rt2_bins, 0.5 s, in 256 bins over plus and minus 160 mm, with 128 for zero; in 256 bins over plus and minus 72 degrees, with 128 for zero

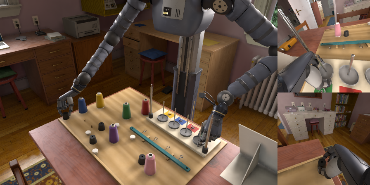R 605 -343 38, 41 38 -83, 69 -73 0, 14, tips 16 25 124, 15 65 125, 7 44 71, -10 40 63, -21 39 57. L 311 319 43, 14 -32 -94, -92 -39 0, 38, tips 16 -10 124, 15 -81 126, 6 -45 63, -10 -42 56, -22 -42 51. Base. Camera 1048 582 746, -65 -56 -52, -65 76 -1

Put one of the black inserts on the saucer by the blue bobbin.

0 128 128 128 128 128 128 255 128 128 128 128 128 128 128 128 125 128 128 125 128 128 125 128 128 128 128 128 128 110 127 136 128 128 118 128 128 128 133 128 130 133 128 129 132 128 128 128
